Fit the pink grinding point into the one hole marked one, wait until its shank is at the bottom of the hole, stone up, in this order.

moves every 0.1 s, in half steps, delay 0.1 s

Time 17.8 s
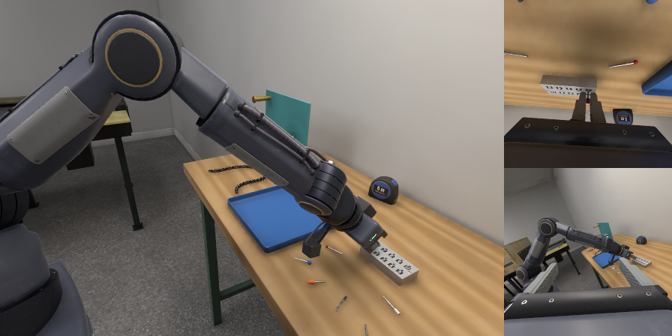C526 R522529259484507598595529514110e467481206 L563600358561574528457501590007e466507337

L499500501500500500519
hold
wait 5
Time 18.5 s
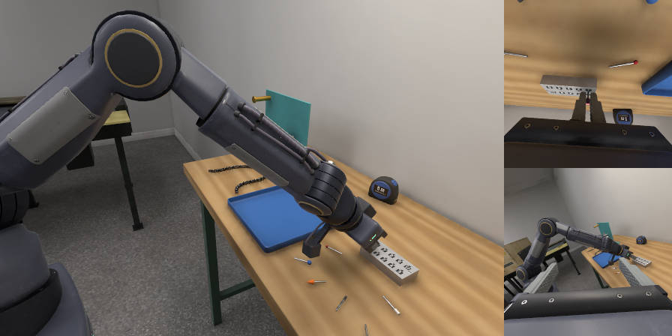C526 R522529259484507598595529514110e467481206 L563600358561574529457500590007e466507337

hold
L496498501
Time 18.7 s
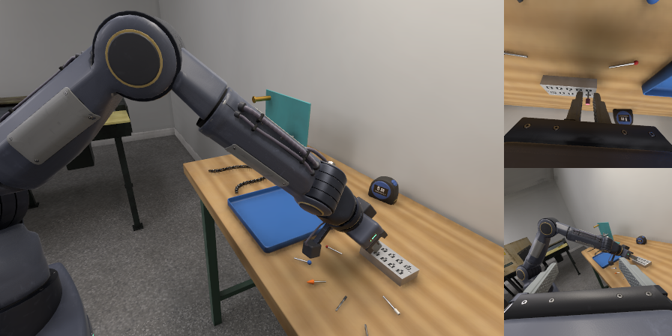C526 R522530259484507598595529514110e467481206 L563600358561574529457500590026e466507337

hold
L497496500
